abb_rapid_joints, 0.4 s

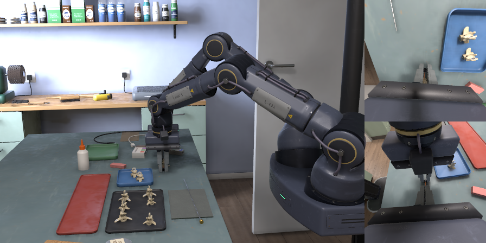R joints 5 48 -30 82 49 76 41, 515 -238 40, 3 74 -67, 100 -4 0, 2. L joints -39 76 -2 49 -12 66 -47, 518 -186 15, -1 -6 -100, 100 -3 0, 9. Torso joints 457. Base. Camera 535 1173 499, -6 -97 -23, -100 7 -2
T_ROB_R: MoveAbsJ [4.9,48.2,-30.1,82.2,48.7,75.6,41.3], vmax, fine, tool0;
T_ROB_R: g_MoveTo 1.5;
T_ROB_L: MoveAbsJ [-39.4,75.9,-2.4,49.4,-11.6,65.8,-47.4], vmax, fine, tool0;
T_ROB_L: g_MoveTo 8.9;
Set_torso [456.7];
Set_base [0.0,0.0,0.0];

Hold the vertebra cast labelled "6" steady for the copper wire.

T_ROB_R: g_MoveTo 3.1;
T_ROB_L: MoveAbsJ [-40.9,79.6,-2.0,42.9,-11.3,68.8,-46.2], vmax, fine, tool0;
T_ROB_L: g_MoveTo 6.8;
Set_base [-0.1,-0.1,0.0];
